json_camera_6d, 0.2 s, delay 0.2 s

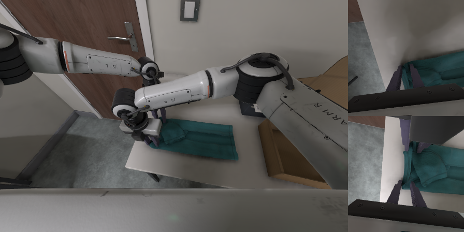R -92 115 503, 10 56 82, 98 9 -18, 30. L -66 18 572, 9 67 73, 98 7 -18, 27. Base. Head 0 54. Camera 491, 0 -58 -81
{"right": {"position": [-0.092, 0.115, 0.503], "rotation": [0.175, -0.823, 0.541, 0.979, 0.088, -0.184], "gripper": 0.030}, "left": {"position": [-0.066, 0.018, 0.572], "rotation": [0.176, -0.736, 0.654, 0.981, 0.072, -0.183], "gripper": 0.027}, "base": [0.000, 0.000, 0.000], "head": [0.001, 0.949]}

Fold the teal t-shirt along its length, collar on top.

{"right": {"position": [-0.086, 0.117, 0.504], "rotation": [0.181, -0.818, 0.546, 0.973, 0.068, -0.220], "gripper": 0.023}, "left": {"position": [-0.060, 0.020, 0.573], "rotation": [0.177, -0.735, 0.654, 0.976, 0.043, -0.215], "gripper": 0.010}, "base": [0.000, 0.000, 0.000], "head": [-0.001, 0.947]}
